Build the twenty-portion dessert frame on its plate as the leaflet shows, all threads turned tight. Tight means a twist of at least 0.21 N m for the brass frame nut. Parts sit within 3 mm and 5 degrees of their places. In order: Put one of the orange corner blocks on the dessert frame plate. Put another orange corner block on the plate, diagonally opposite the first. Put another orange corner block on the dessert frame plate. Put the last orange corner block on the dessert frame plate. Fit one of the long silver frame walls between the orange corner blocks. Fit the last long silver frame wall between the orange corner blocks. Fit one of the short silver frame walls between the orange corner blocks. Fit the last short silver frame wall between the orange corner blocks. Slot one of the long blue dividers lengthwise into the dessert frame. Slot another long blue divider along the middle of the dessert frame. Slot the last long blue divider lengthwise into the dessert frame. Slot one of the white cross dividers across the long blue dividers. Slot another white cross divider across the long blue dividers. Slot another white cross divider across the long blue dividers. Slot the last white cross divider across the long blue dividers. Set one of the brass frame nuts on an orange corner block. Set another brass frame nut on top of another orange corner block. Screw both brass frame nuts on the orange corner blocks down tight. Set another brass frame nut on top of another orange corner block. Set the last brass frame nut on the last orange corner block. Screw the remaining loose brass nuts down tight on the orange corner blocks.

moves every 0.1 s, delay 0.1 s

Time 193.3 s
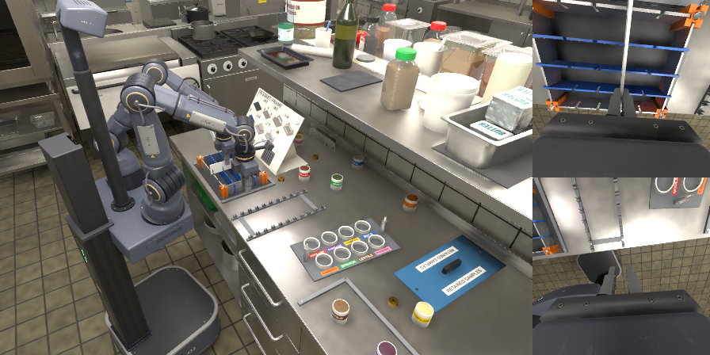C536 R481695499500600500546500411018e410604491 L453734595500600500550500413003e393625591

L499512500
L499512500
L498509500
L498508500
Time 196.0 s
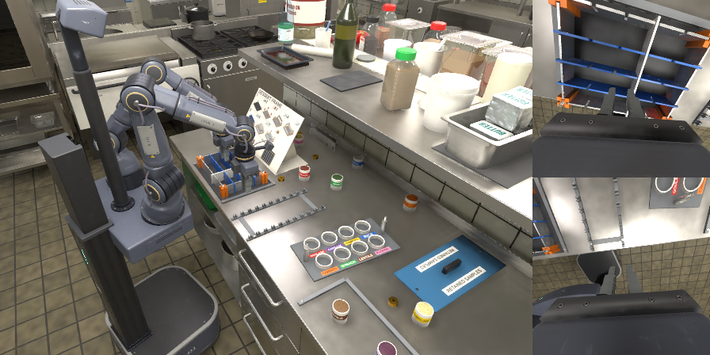C536 R481695499500600500546500411018e410604491 L449732609500600500568500427021e389623595

L483499550500476500500
L483500551500476500500
L484500551500477500500
L483499552500476500500
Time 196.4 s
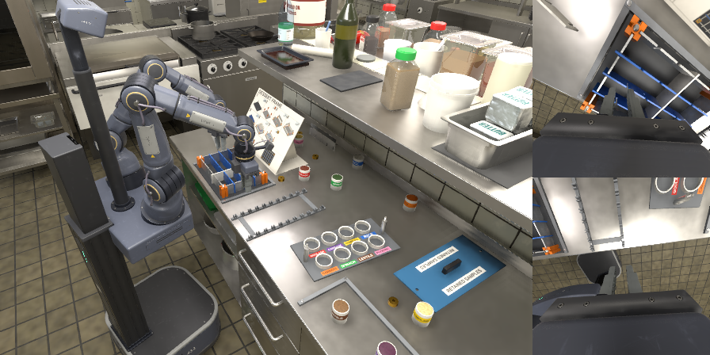C536 R481695499500600500546500411018e410604491 L442732631500600500590500456021e387625603

L483499550501476500500
L483499550501477499500
L483500550500477500500
L484500551500476500500
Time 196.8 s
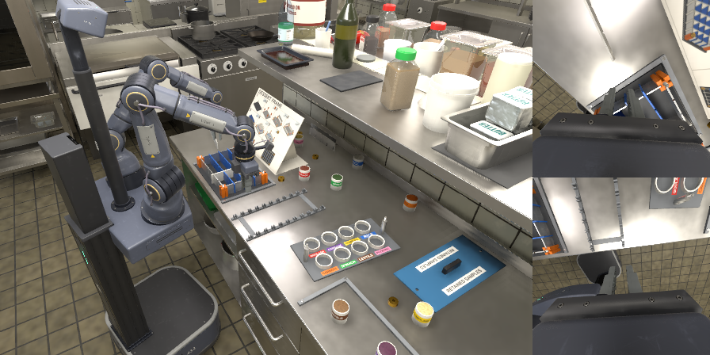C536 R481695499500600500546500411018e410604491 L435731654500600500600500490021e385629612

L485499548500478500500
L485499543501480500500
L487500537501483500500
L490500530500486499500
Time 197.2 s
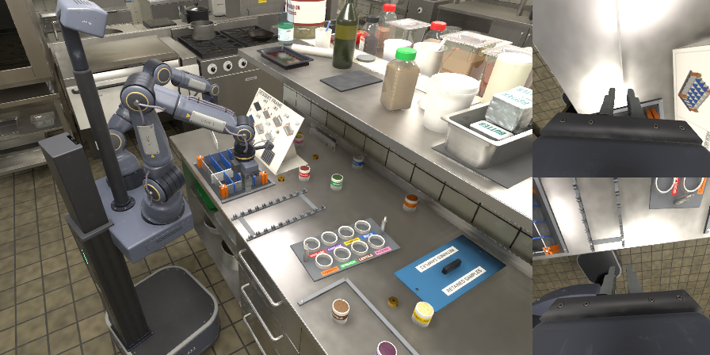C536 R481695499500600500546500411018e410604491 L429731673500600500598500521021e386635619

L493502521500490499500
L496506512501495500500
L498507505501497500500
L499503501500499500500
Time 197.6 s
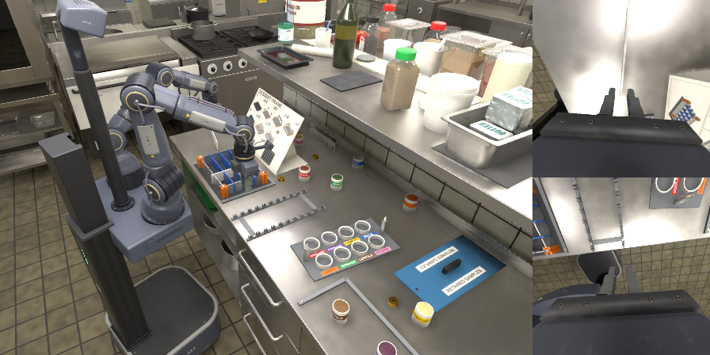C536 R481695499500600500546500411018e410604491 L427734680500600500595500532021e386639623

hold
L499499499
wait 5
L500499499
hold
hold
hold
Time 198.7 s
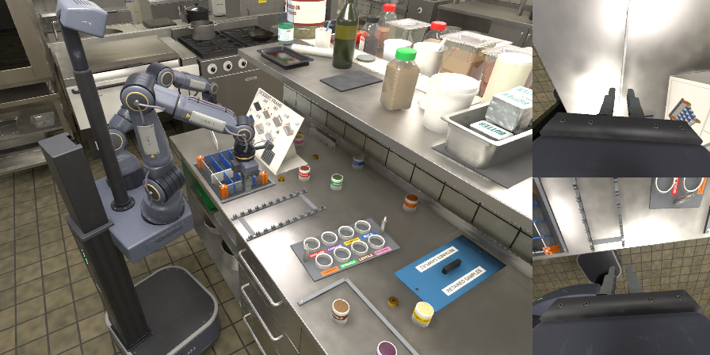C536 R481695499500600500546500411018e410604491 L428734680500600500595500531021e386639623

L499508500
L500518500
L500524500
L500525500
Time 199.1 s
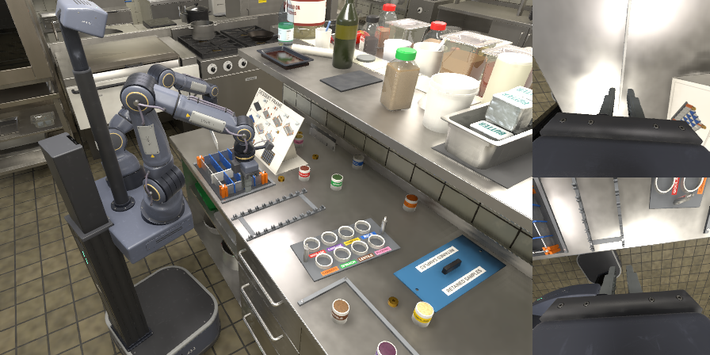C536 R481695499500600500546500411018e410604491 L428741680500600500595500531021e388643625

L499521500
L499514500
L499508500
hold
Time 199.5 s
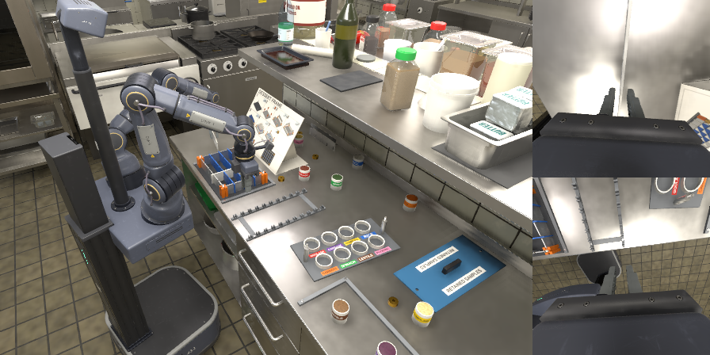C536 R481695499500600500546500411018e410604491 L428748680500600500595500531021e389646626

hold
L499499499500500500479
hold
hold
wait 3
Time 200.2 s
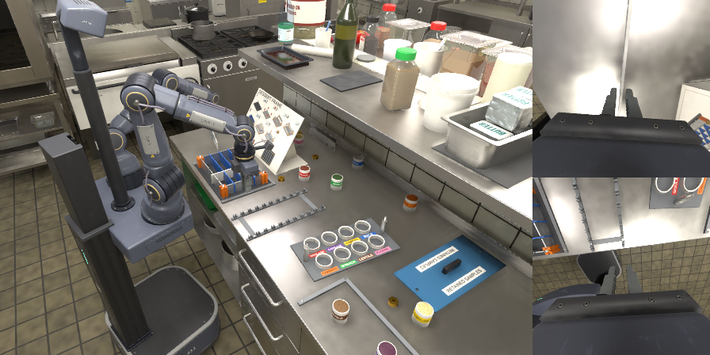C536 R481695499500600500546500411018e410604491 L428748680500600500595500531004e389646626

hold
hold
L499489500
L499478500
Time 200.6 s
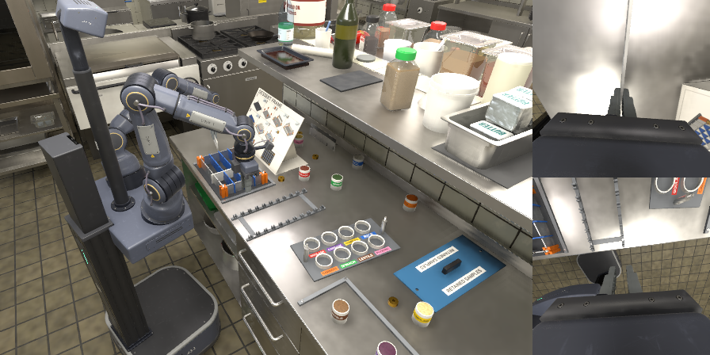C536 R481695499500600500546500411018e410604491 L428746680500600500595500531003e389646626

L499466499
L500459497e495482488
L503458490500503500500
L506465481500508500500
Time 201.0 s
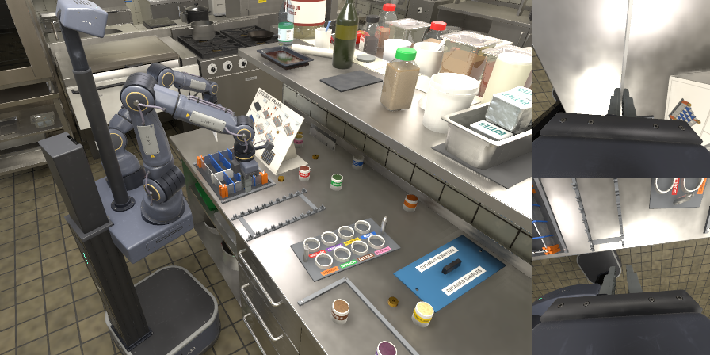C536 R481695499500600500546500411018e410604491 L428730678500600500596500529003e386637621

L510479467500514500500
L514491453500519500500
L516498447500521500500
L516499448500521500500
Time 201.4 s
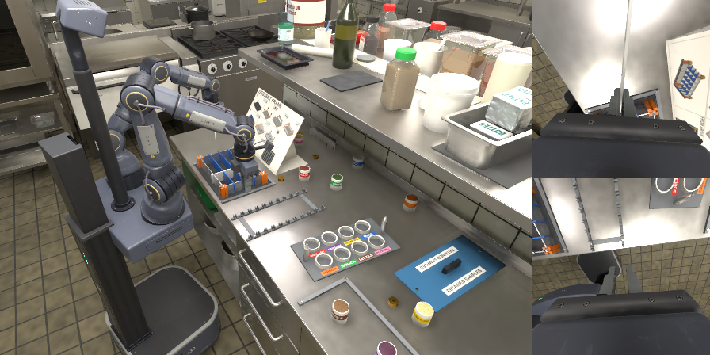C536 R481695499500600500546500411018e410604491 L434725660500600500600500504003e385628612

L517500447500521500500
L516499449500520500500
L516499449500520500500
L516500448500521500500
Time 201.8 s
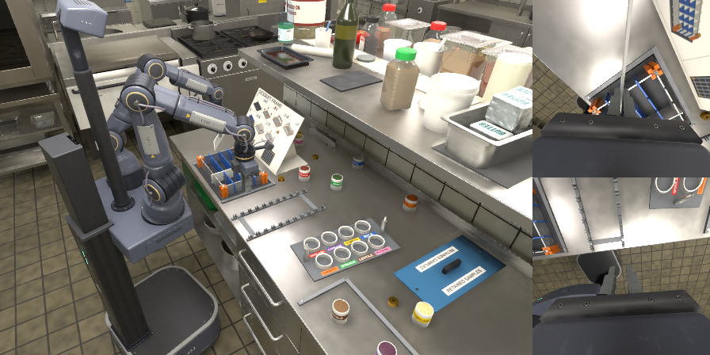C536 R481695499500600500546500411018e410604491 L442725638500600501596500472003e385623603

L516500448500521500500
L516499448500521500500
L517499447499521500500
L516499448500521500500
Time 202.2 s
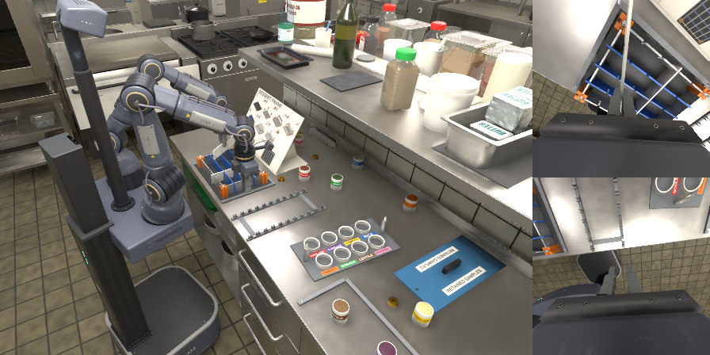C536 R481695499500600500546500411018e410604491 L449725615500600500582500443003e387622595

L516499448500521500500
L515499451500520500500
L514500456500518500500
L512501461500515500500
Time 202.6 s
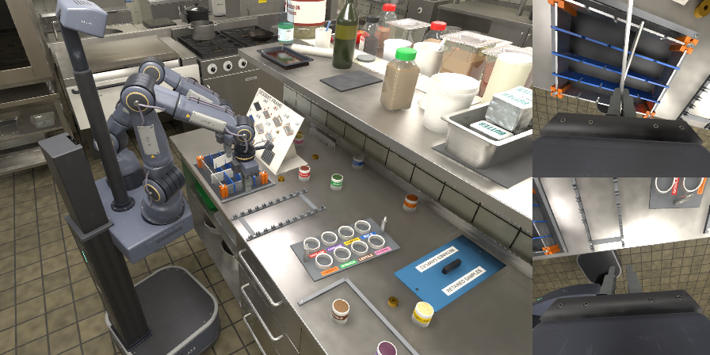C536 R481695499500600500546500411018e410604491 L457725593500600501562500421003e391622587

L508505470499512500500
L505510481499508500500
L503513489500505500500
L501512495
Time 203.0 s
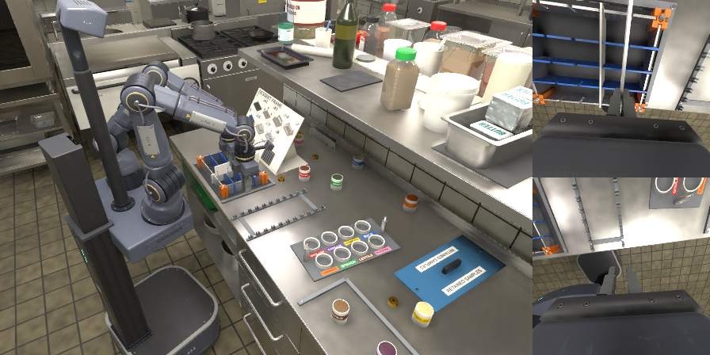C536 R481695499500600500546500411018e410604491 L460729583499600500550500414003e395625583

L499507498500500499500
L498502500
hold
hold
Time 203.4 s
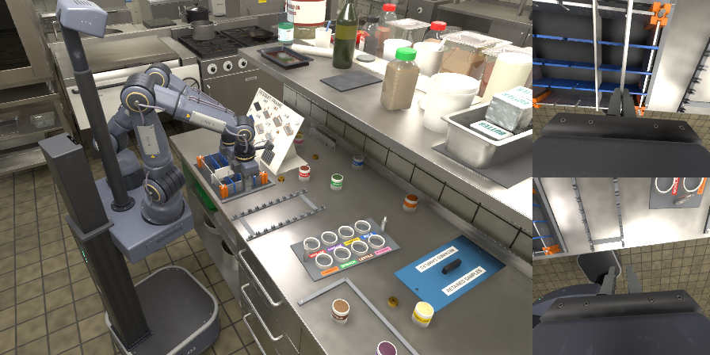C536 R481695499500600500546500411018e410604491 L460731583500600500550500414003e396626583

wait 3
L499499501
hold
hold
L498499500
hold
hold
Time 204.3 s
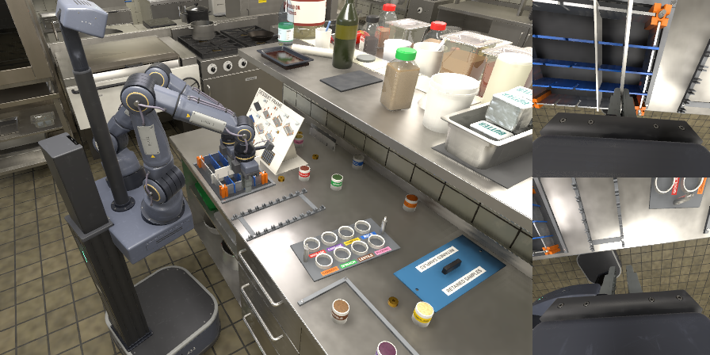C536 R481695499500600500546500411018e410604491 L460731583500600500550500414003e396626583

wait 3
L498503500
L498507500500501500500
L498510500
L499512500
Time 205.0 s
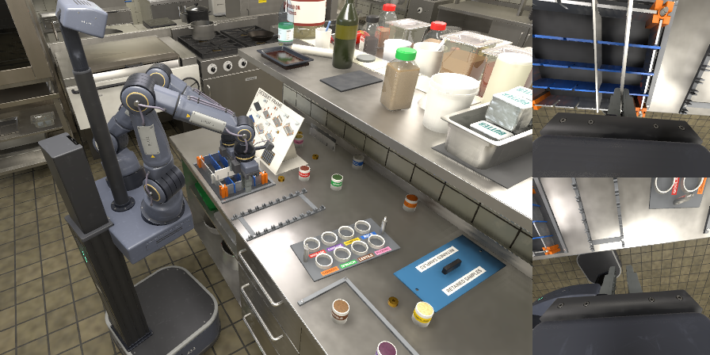C536 R481695499500600500546500411018e410604491 L460734583500600500549500413003e397627583

L499513500
L499511500
L498509500
L498508500
